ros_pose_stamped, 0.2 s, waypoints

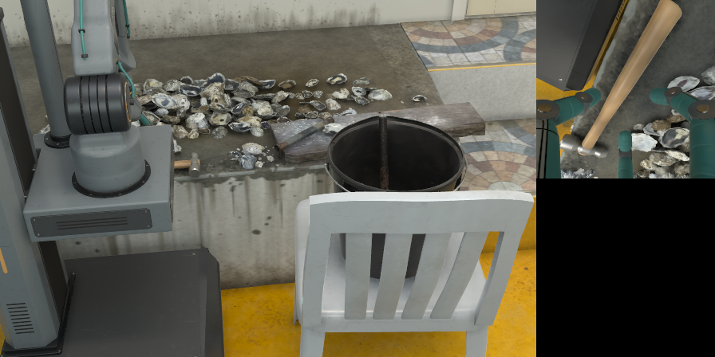R 56 343 496, 0 0 -100, 0 100 0, 66, tips 0 -41 146, 36 20 146, -36 20 146. Camera 294 -1275 1526, 6 81 -58, 100 -9 -2
pose: {position: {x: 0.0563, y: 0.3430, z: 0.4962}, orientation: {x: 0.002, y: 1.000, z: -0.001, w: 0.001}}
gripper: {position: 0.0656}
thumb: {thumb_x: 0.0000, thumb_y: -0.0406, thumb_z: 0.1462}
index: {index_x: 0.0355, index_y: 0.0202, index_z: 0.1463}
middle: {middle_x: -0.0357, middle_y: 0.0201, middle_z: 0.1462}

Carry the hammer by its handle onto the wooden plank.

pose: {position: {x: 0.0566, y: 0.3438, z: 0.4966}, orientation: {x: 0.002, y: 1.000, z: 0.000, w: 0.002}}
gripper: {position: 0.0657}
thumb: {thumb_x: 0.0000, thumb_y: -0.0409, thumb_z: 0.1461}
index: {index_x: 0.0356, index_y: 0.0202, index_z: 0.1462}
middle: {middle_x: -0.0358, middle_y: 0.0201, middle_z: 0.1462}
